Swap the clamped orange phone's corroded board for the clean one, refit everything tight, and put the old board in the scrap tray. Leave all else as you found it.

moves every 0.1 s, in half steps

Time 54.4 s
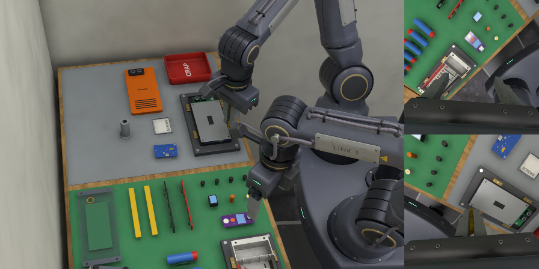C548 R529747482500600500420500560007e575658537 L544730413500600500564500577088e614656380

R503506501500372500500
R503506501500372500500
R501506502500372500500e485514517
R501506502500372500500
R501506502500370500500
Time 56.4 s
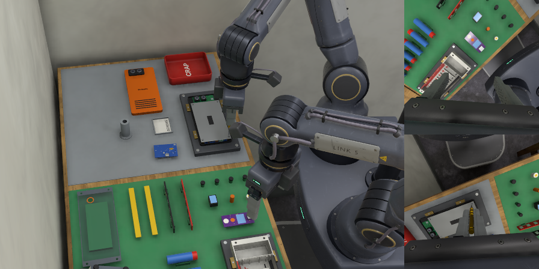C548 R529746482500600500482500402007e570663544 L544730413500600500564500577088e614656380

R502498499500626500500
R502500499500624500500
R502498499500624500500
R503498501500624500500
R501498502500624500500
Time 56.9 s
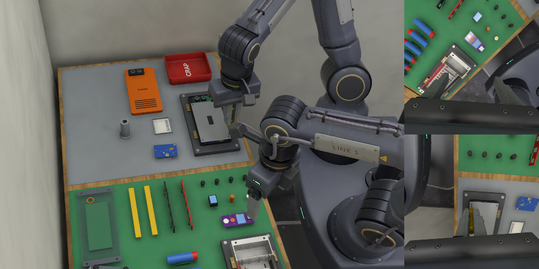C548 R529746482500600500403500475007e574659540 L544730413500600500564500577088e614656380

R501500502500622500500
R500500500500624500500
R503500501500626500500
R503498501500626500500
R503498501500626500500e504496495
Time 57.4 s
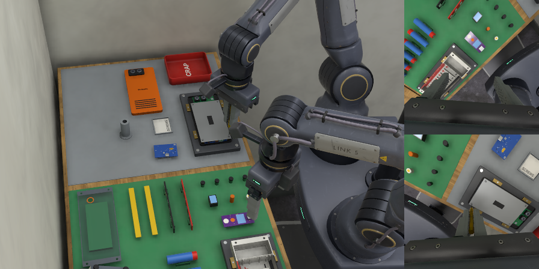C548 R529746482500600500435500576007e577657536 L544730413500600500564500577088e614656380

R500498500500624500500
R501500502500626500500
R501498502500624500500
R503498501500624500500
R503498501500622500500
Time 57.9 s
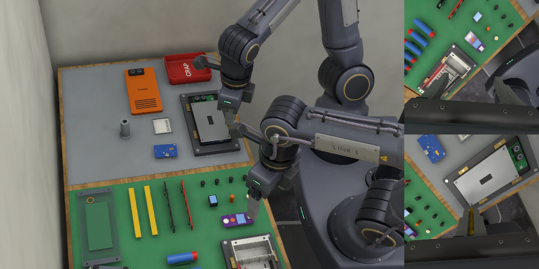C548 R529746482500600500538500592007e578656534 L544730413500600500564500577088e614656380

R503500501500626500500
R503500501500628500500
R503500501500628500500
R503498501500624500500
R503498501500624500500
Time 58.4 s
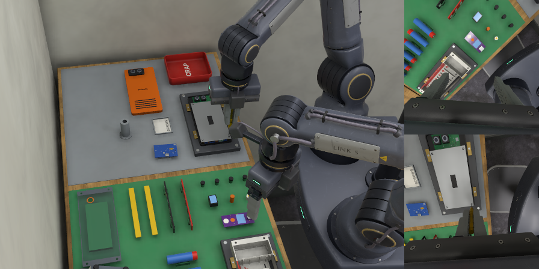C548 R529746482500600500600500505007e580655532 L544730413500600500564500577088e614656380

R503500501500616500500
R503504501500576500500
R501510502501524502500
R500508500501456502500
R500506500500404500500
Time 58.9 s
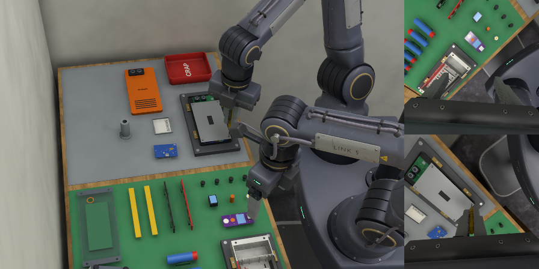C548 R529746482500600500593500462007e580654531 L544730413500600500564500577088e614656380

R500506500500378500500
R500506500500370500500
R500506500500372500500e487508513
R500506500500372500500
R500506500500374500500
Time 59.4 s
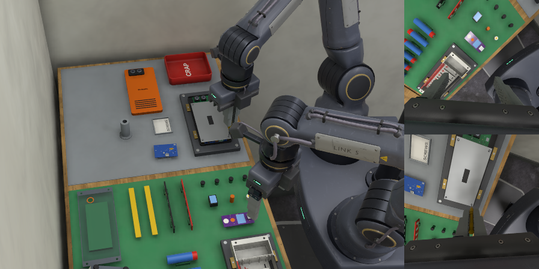C548 R529746482500600501576500565007e578656533 L544730413500600500564500577088e614656380

R500506500500372500500
R501506502500372500500
R501506502499372498500
R503506501500372500500
R503506501500374500500
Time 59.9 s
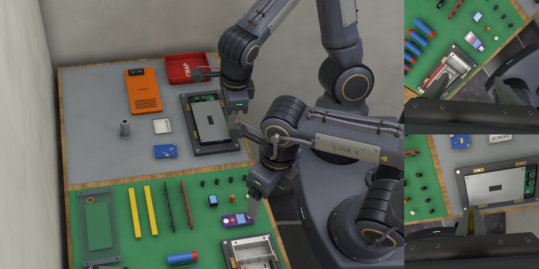C548 R529746482500600500474500597007e577657536 L544730413500600500564500577088e614656380

R503506501500374500500
R503506501500372500500
R503506501500372500500e484512515
R503506501500374500500
R501506502502372499500
